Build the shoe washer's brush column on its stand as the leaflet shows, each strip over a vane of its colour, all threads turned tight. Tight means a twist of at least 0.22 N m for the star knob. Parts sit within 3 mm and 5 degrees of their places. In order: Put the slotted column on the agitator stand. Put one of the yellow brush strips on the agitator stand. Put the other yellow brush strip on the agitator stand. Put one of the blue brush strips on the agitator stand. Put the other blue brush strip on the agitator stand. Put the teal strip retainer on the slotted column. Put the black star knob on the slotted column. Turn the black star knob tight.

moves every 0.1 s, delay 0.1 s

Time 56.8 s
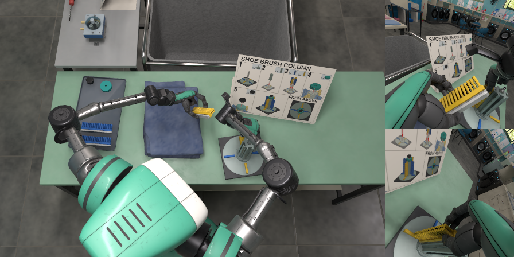C569 R561837375504598483599498511010t514533623i523558625m506559625r490543556l478542551e569757310 L510823395560564453439499421038t515479624i524427625m506427625r490457556l478458551e388784367

hold
hold
R500500500500501500500t501512496i499494498m500493497
R500499500t500501500i500499500m500499500
R500496499t500499500i500501500m500501500
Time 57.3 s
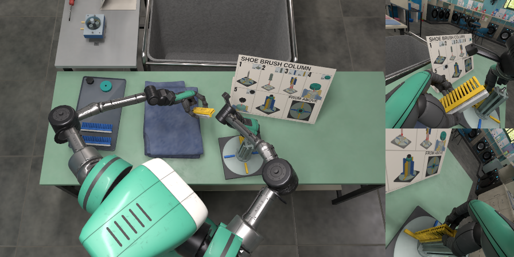C569 R561837375504598483599498510010t514533623i523558625m506559625r490543556l478542551e569757310 L510823395560564453439499421038t515479624i524427625m506427625r490457556l478458551e388784367

R500492499t500499500i500502500m500502500
R500485500500499500500t500499500i500503500m500502500
R499480500500498501500t500498500i500503500m500503500
R497477500501495502500t500491500i500509500m500509500r500500503l501498502
